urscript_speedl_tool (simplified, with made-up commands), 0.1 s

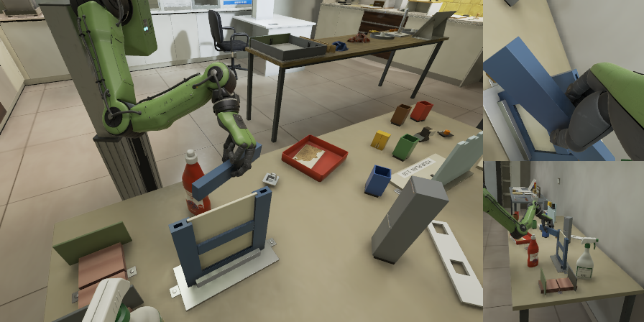R -20 381 440, -31 89 -33, 77 2 -64, 17, tips 15 29 125, 24 61 126, 6 62 125, -10 43 55. Base. Camera 1517, 1 63 78, 100 -1 0

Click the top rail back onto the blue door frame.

speedl(in_tool([-0.195, 0.111, -0.052, 0.19, 0.00, 0.62]), a=5)
rq_move(249)
set_thumb([0.000, 0.000, 0.000])
set_index([0.000, 0.000, 0.000])
set_middle([0.000, 0.000, 0.000])
set_ring([0.000, 0.000, 0.000])
set_base([0.000, 0.000, 0.00])
